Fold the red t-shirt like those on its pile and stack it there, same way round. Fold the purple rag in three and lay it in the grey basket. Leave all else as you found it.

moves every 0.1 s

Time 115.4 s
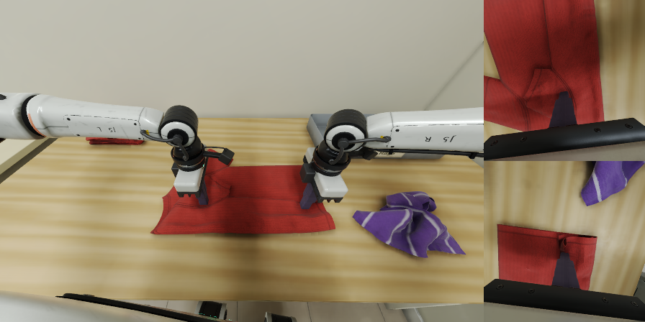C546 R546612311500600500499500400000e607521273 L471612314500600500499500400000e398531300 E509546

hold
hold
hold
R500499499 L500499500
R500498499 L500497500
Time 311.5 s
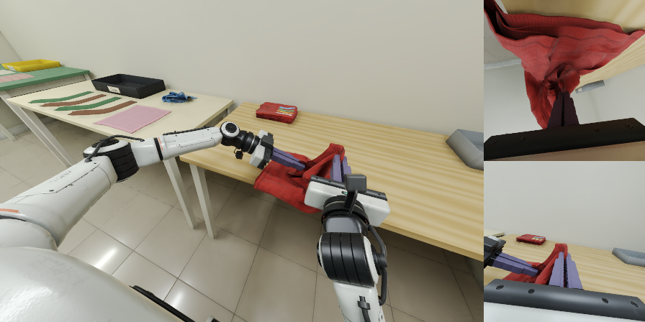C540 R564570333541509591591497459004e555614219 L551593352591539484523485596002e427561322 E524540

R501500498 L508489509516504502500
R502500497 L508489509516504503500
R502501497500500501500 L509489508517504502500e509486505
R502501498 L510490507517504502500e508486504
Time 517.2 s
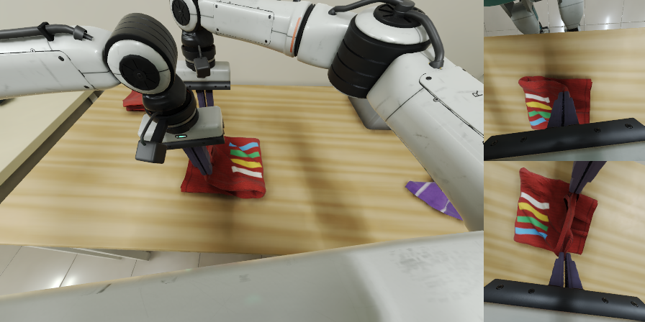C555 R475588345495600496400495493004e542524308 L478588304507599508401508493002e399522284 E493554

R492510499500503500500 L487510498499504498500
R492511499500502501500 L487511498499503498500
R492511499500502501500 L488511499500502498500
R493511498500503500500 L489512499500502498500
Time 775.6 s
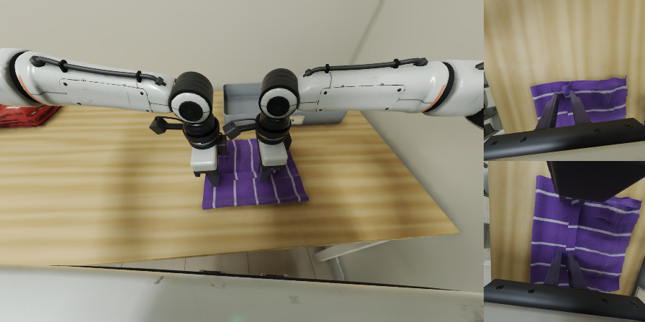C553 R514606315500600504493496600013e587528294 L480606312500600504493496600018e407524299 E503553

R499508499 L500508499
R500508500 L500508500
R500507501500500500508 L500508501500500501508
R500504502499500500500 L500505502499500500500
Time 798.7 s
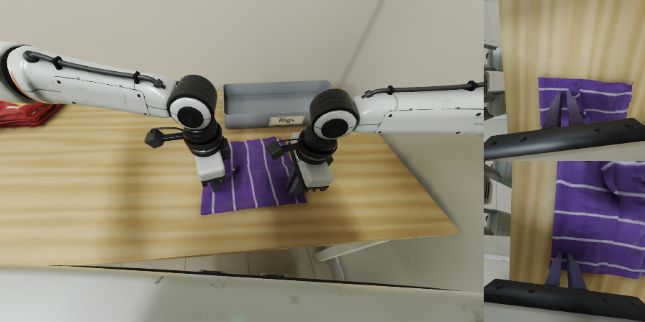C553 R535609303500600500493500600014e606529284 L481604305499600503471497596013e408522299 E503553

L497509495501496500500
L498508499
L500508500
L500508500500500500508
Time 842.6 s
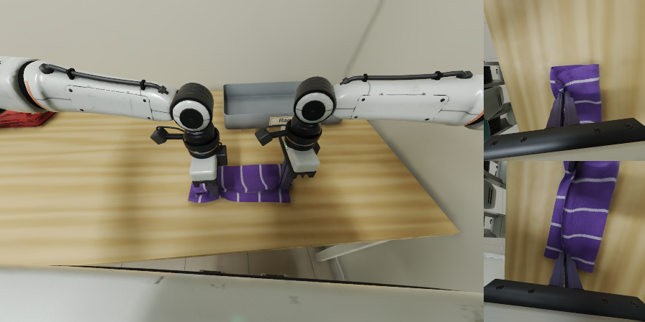C553 R530608309500600493493507600002e600530288 L480609303501600492493508599002e407526299 E503553

R500501505497500500500 L499500505498500500500
R500501503497500499500 L500500503497500500500
L500500502
L500501501499500500500
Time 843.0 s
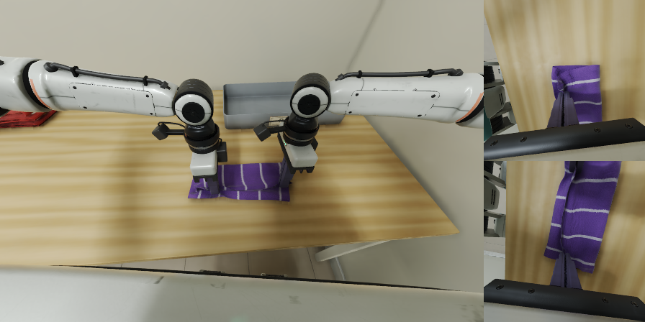C553 R530608310501599490493510599002e599530289 L480609304501599489493511599002e407527300 E503553

R501501501
hold
L500500500
R500498501e499495500 L500498501
R500496502 L500495502
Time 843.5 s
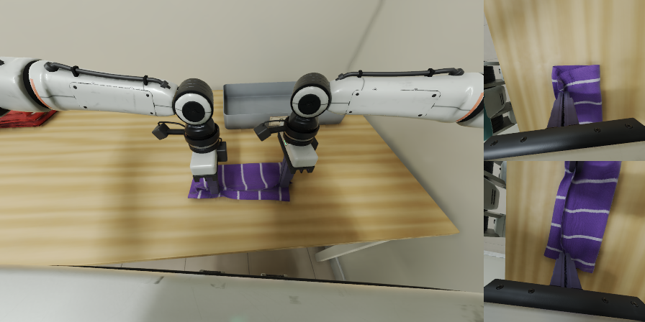C553 R530608310501600490493510599002e598529289 L480608304501599489493511599002e407527299 E503553

R500494503 L499493502501500500500
R500493503499500500500 L500492503
R500492503500500500500 L500492504
R500492505 L500492505501500501500
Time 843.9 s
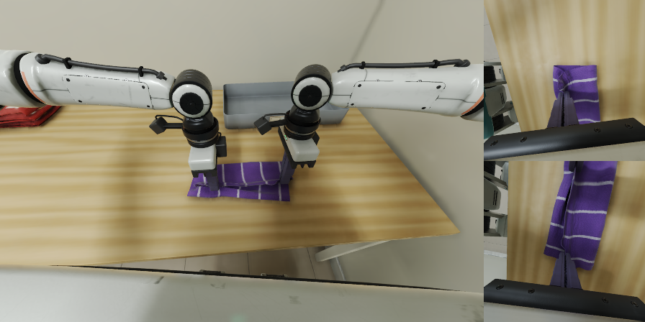C553 R530605311501599490493510599002e598527289 L480605305501599490493510599002e406525299 E503553

R500492507501500500500 L499492507
R499492508501500500500 L499491508501500500500e501492499
R499491509502500500500 L500491510502500500500
R499491510 L500490512
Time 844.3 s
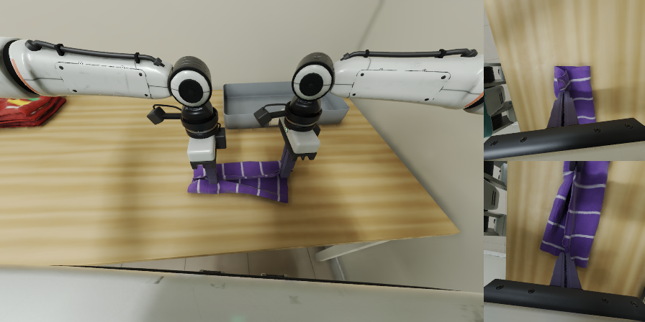C553 R530601314501600492493508599002e598526289 L480601309500600492493508599002e407522299 E503553

R499491512501500500500 L499490513501500500500
R499491513501501500500 L499489514502500500500
R499490514502501500500 L499489515
R499490514502500500500 L499490514
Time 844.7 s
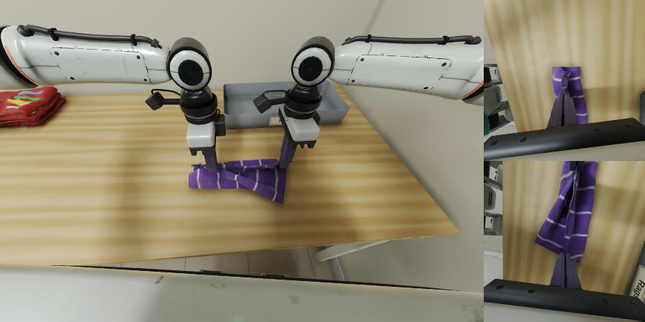C553 R530597320501600494493506600002e596524290 L479596315500600494493506600002e407520299 E503553

R499494509 L499494509501500500500
hold
hold
R501500500
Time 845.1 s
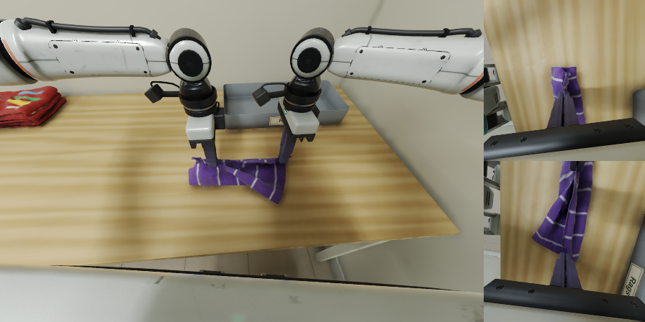C553 R529595322501600495493505600002e595524290 L479595317500600495493505600002e408520299 E503553

L500500500
hold
R500502497 L501502497
R500505493501500501500 L501505492501500500500
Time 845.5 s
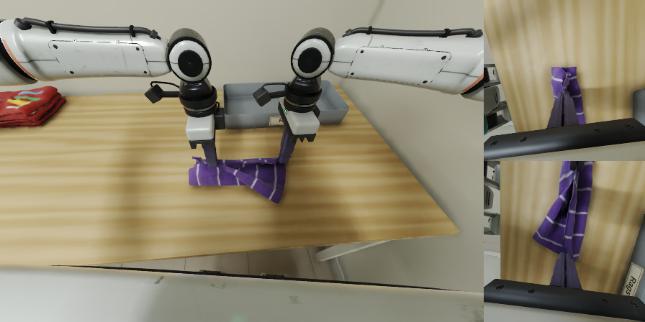C553 R529596322501600495493505600002e595524290 L479595317500600495493505600002e408520299 E503553

R501506491502500501500 L501507488502500500500
R501506490502500500500 L501507488
R500506491 L501507489501500500500
R500506492501500500500e503498498 L500508489501500500500
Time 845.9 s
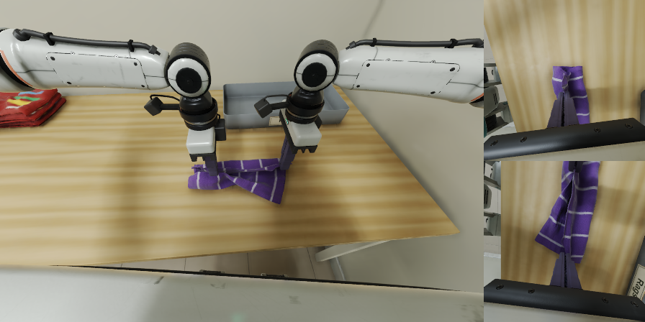C553 R530598318500600497493503600002e598525289 L480598312500600497493503600002e407521298 E503553

R501505492502500500500 L500508489502500500500
R501505493 L501508489502500500500
R501505493501500500500 L501508489
R500506493 L501508488e501499500
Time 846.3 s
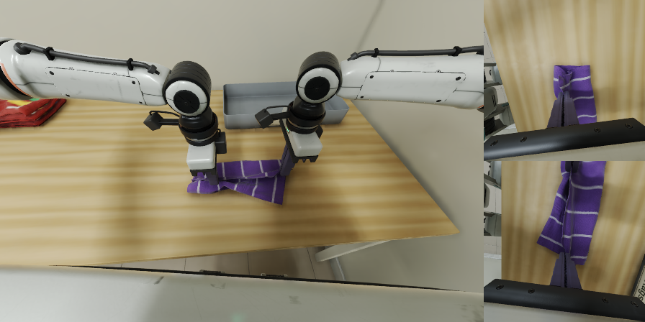C553 R530601314500600500493501600002e599525288 L480602307500600500493500600002e406522298 E503553

R500506493 L501509488
R500506493 L501509488
R500505493 L501508489
R500505494 L501507491
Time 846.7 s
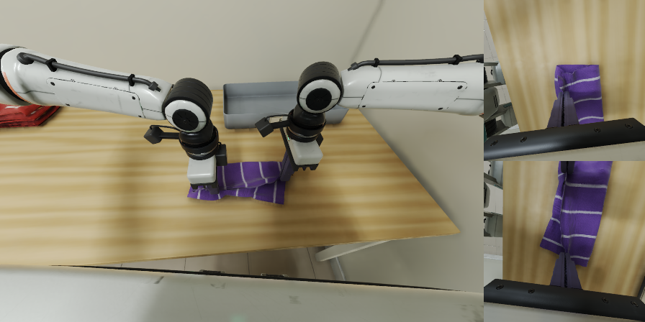C553 R530603311500600500493500600002e600526287 L480605302500600500493500600002e407522299 E503553

R500504496 L500505494
R500502498 L500504496500500500514
R500501499
L500500499500500501527
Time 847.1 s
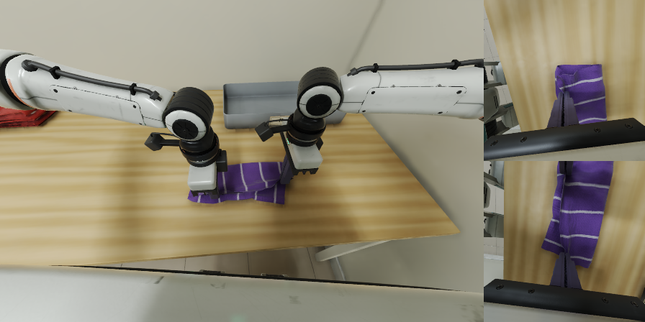C553 R530604310500600500493500600002e600526287 L480607300500600500493500600002e407523299 E503553

L500498499
L501497498500500500525
L500497498
L500497499
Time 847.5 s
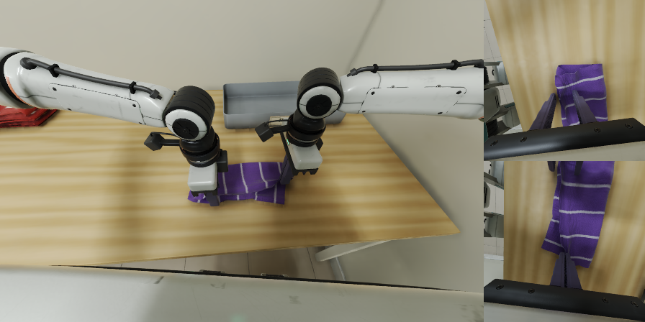C553 R530604310500600500493500600002e600526287 L481606299500600500493500600042e407522299 E503553

L500497499
hold
L500499500
hold
hold
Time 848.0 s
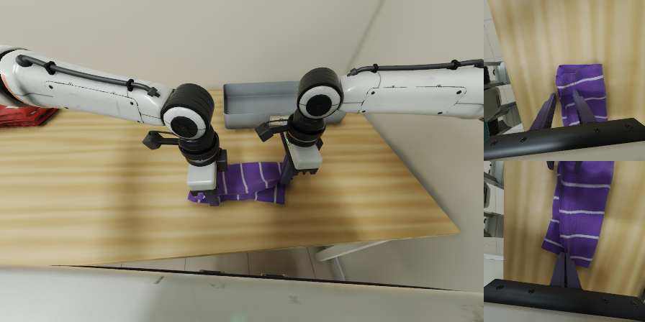C553 R530604310500600500493500600002e600526287 L481605299500600500493500600042e407522299 E503553

L497499502495500499500
L495498503489500499500
L494498503487500499500
L495499502487500499503
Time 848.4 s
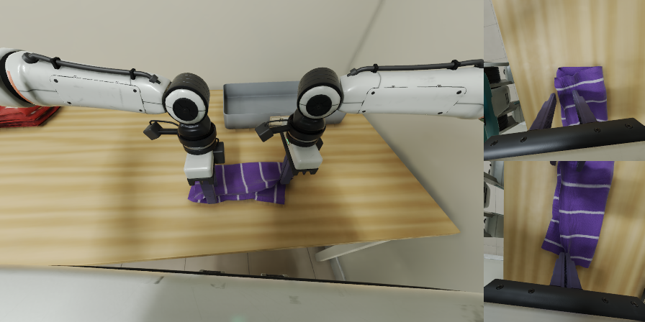C553 R530604310500600500493500600002e601526287 L479604300501599487493513599042e405524298 E503553

L497499500487500499500
L498500499488500499500
L499501499493500500500
L500503500
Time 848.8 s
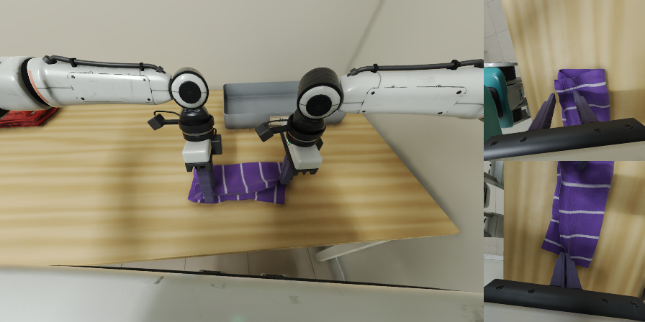C553 R530604310500600500493500600002e601526287 L478604300502596471494530595045e405528299 E503553

L500505500
L500507500500500500491
L500505501
L500502502500500500483
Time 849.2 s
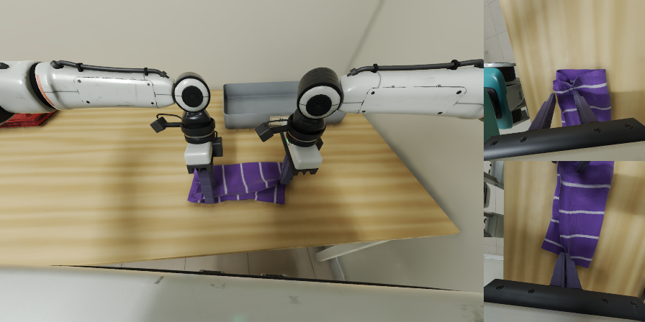C553 R530604310500600500493500600002e600526287 L478606300502595470494530595045e405529299 E503553

L500502503
L499503504500500500480
L499502505e500497500
L499501505501500500490
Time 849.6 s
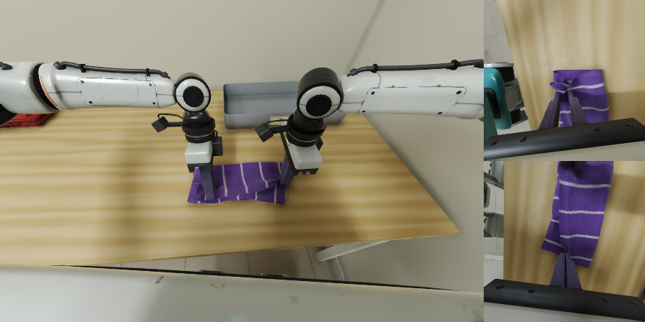C553 R530604310500600500493500600002e600526287 L478607302502595470494530595021e406529299 E503553

L500501505501499500490
L500502504500500500494
L500502504500500500495
L500502504
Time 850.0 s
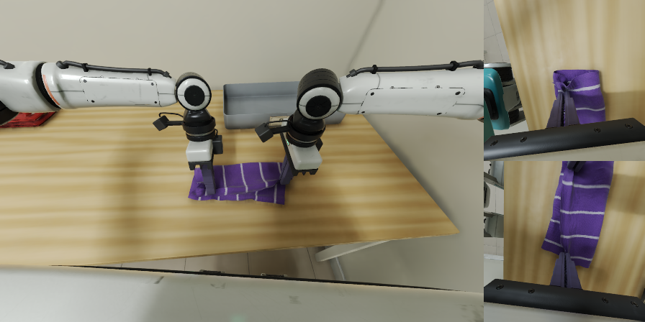C553 R530605310500600500493500600002e600526287 L478608303502596471493529595004e406529300 E503553

L499502505
L499502504
R500499501 L500499502
L500496502
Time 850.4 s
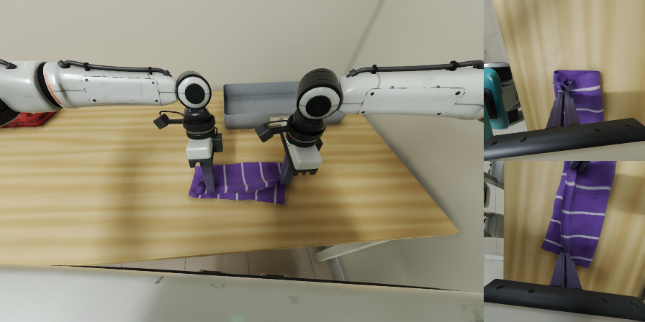C553 R530604310500600500493500600002e600526287 L477608305502596471493529595004e406529300 E503553

R500497503 L500494502
R499496504 L500493502
R499495505 L500493504502500500500
R499494506 L500492506504500500500
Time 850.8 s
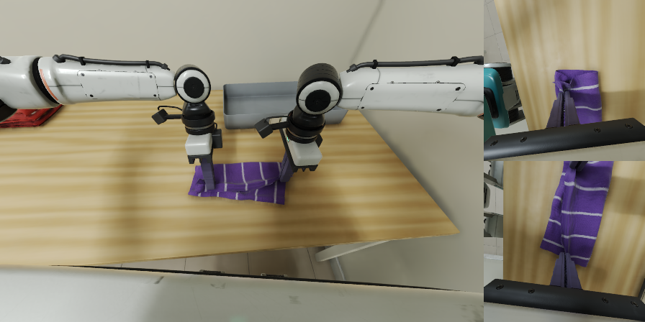C553 R530603312500600500493500600002e600526287 L477605306502596472493528596004e406528299 E503553

R499494507 L501491507505500500500
R499494507 L501491509506500501500
R499494507 L502492510506500501500
R499494507 L502492510505500500500
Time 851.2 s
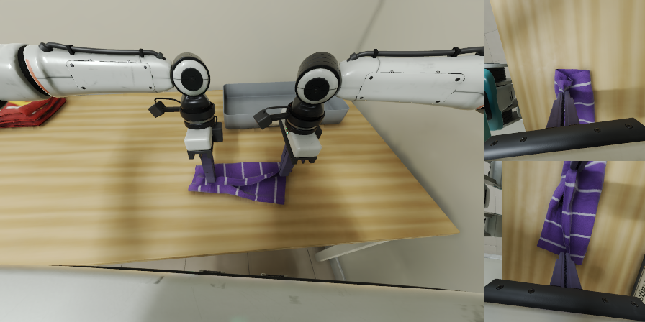C553 R529600315500600500493500600002e599525288 L478601310501598480493520598004e407525299 E503553

R499496504 L501495506
L500498502
hold
hold
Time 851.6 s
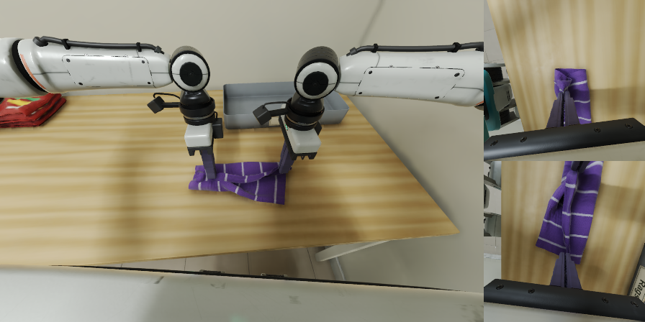C553 R529599316500600500493500600002e598524288 L478600311502598482493518598004e407524299 E503553

R500502498 L500503494502500500500
R500505495 L500505489504500501500
R501506494 L500505487505500501500
R501505494 L500505488505500500500e496495497
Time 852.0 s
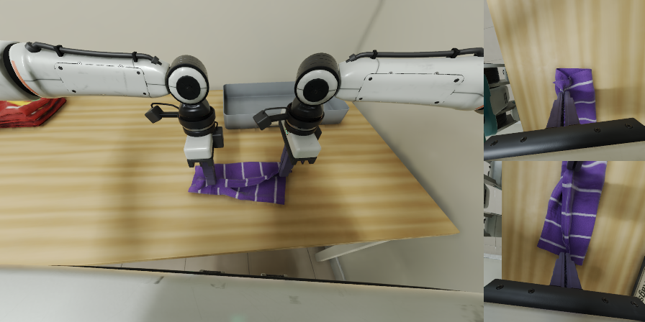C553 R529601314500600500493500600002e599525288 L478601307501599488493512599004e405524299 E503553

R500504494 L499505489504500500500
R500504495 L499505490504500500500
R500504495 L499506491503500500500
R500504496 L500506492503500500500
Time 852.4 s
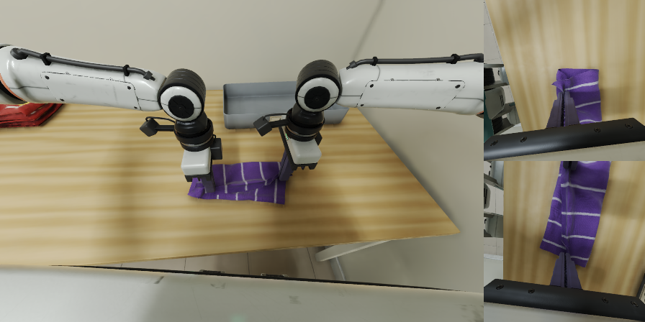C553 R529602312500600500493500600002e600526288 L478604303501600494493506600004e404522298 E503553

R500503497 L500506492503500500500
R500502497 L499506493503500501500
R500501498 L499505494503500501500
L500504495503500500512
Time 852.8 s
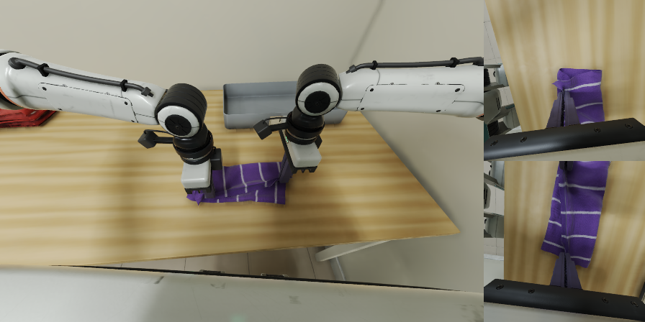C553 R529603311500600500493500600002e600526288 L478606300500600499493501600004e404523298 E503553

hold
R500500500 L500501499500500500527
L500499499
L500498499500500500519
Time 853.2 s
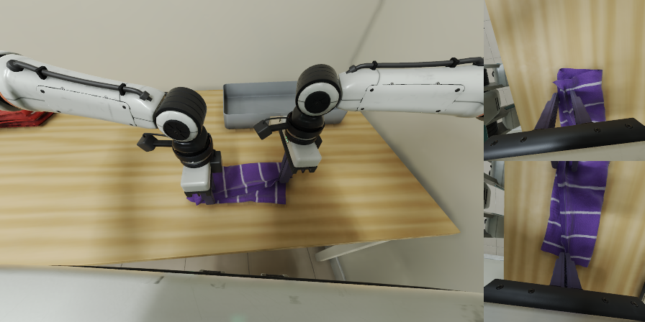C553 R529603311500600500493500600002e600526288 L478606299500600500493500600041e404523298 E503553

L500497500
L500495500
L500492500
L501490500
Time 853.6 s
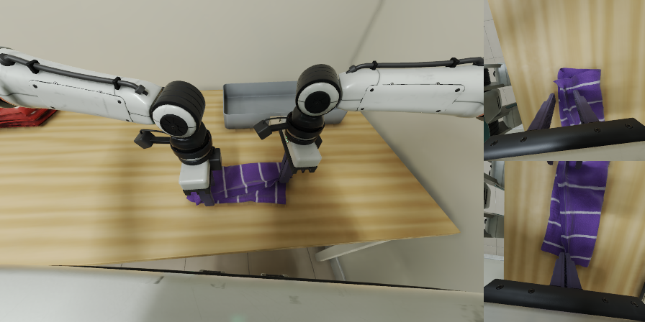C553 R529603311500600500493500600002e600526288 L478603299500600500493500600046e404522297 E503553

R500498502 L502487501
R499494504e499494500 L502485501500500500504
R499490508e499492500 L502486501
R499488511 L503488501
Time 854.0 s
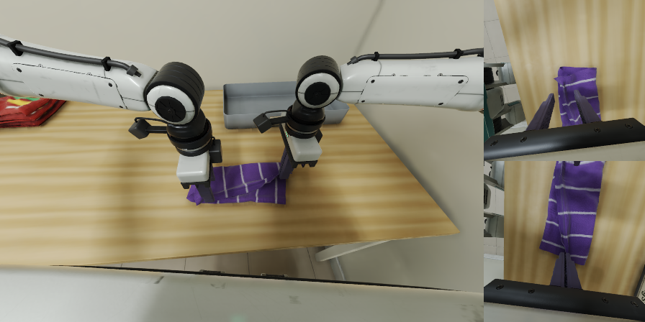C553 R529600313500600500493500600002e599525288 L479598300500600500493500600050e404519297 E503553

R499487514 L504491502
R498486515 L504494502
R498487515 L505495502
R498490515 L506495503
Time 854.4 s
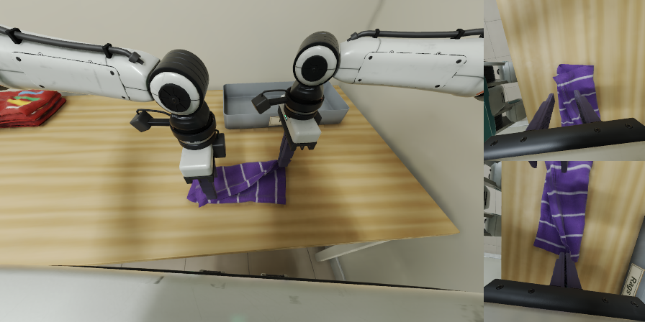C553 R528595320500600499493501600002e597522289 L481595300500600500493500600050e406517297 E503553

R499494515 L507495504
R499497514 L508496504
R498498514501500500500 L509497505
R498498515 L509498505
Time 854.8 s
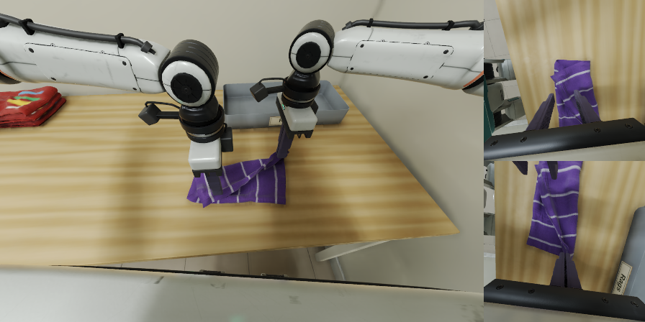C553 R528593326500600500493500600002e594522290 L484593303500600500493500600050e409517299 E503553

R498498516 L510499505
R498499515 L509499506
R499499509 L506499504
Le503496500
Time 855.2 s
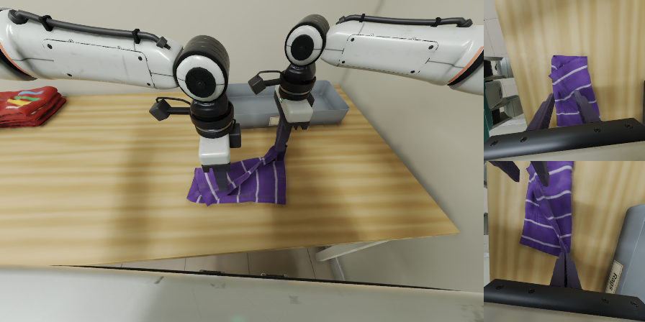C553 R527593331500600500493500600002e591523292 L488593304500600500493500600050e413516300 E503553

L500500500500500500500
hold
hold
L504501501502496501500
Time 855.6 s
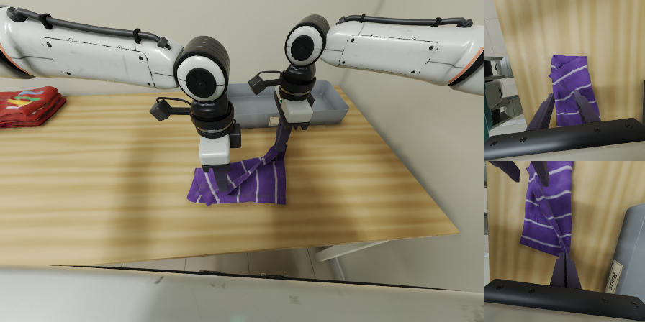C553 R527593331500600500493500600002e591523292 L488593304500600500492500600050e413516300 E503553

R500500500 L510501503504491502497
L513502505505489502500
L512503505506488502500
L510505505506487502500
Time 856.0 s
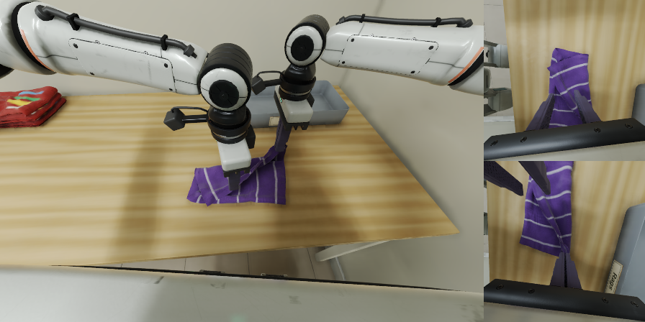C553 R527593331500600500493500600002e591523292 L493594306496600508475491596048e421514302 E503553

L509505504506487502500
L507506504506488502497
L505506503506488502500
L503507502505490502500
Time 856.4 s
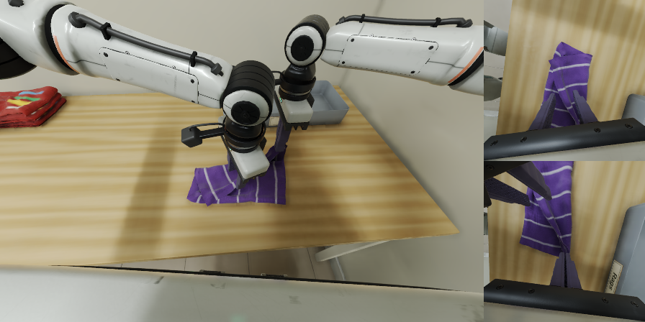C553 R527593331500600500493500600002e591523292 L496597308490598516458482589044e429512303 E503553

L502508501503494501500
L501510501503496500500
L501512501503496500500
L501513501502495500500e507502501
